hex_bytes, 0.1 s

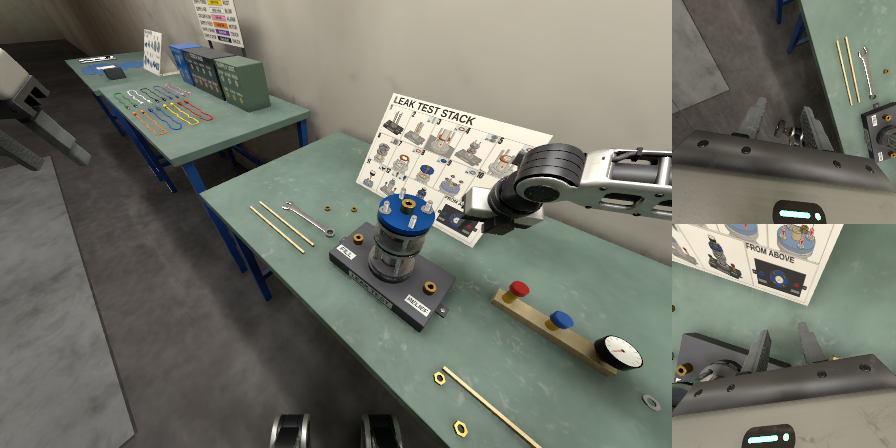R 303 355 340, 11 90 41, 97 0 -25, 39. L -392 159 283, -5 96 27, 98 0 20, 49. Base. Head 0 46. Camera 1281, 0 72 70, 100 0 0

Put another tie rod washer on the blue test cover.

7FE8107FE800800800A578058058038008008008EE80080078A800800
